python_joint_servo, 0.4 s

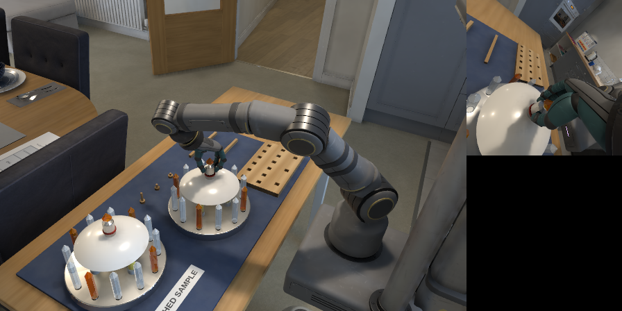R joints -43 39 -38 73 -4 102 133, 461 62 985, 0 0 -100, -60 -80 0, 20, tips 14 22 104, 21 55 106, 5 55 106. Torso joints 508. Base. Camera 49 745 1607, 36 -72 -59, -88 -47 4
arm.servo_j([-0.746, 0.674, -0.657, 1.268, -0.067, 1.781, 2.327])
arm.gripper.move(0.020)
arm.move_thumb(0.014, 0.022, 0.104)
arm.move_index(0.021, 0.055, 0.106)
arm.move_middle(0.005, 0.055, 0.106)
torso.move(0.508)
base.move(0.000, 0.000, 0.000)

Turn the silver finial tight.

arm.servo_j([-0.940, 0.273, -0.598, 1.778, -0.527, 1.208, 1.812])
arm.gripper.move(0.031)
arm.move_thumb(0.012, 0.017, 0.104)
arm.move_index(0.020, 0.062, 0.105)
arm.move_middle(0.005, 0.063, 0.105)
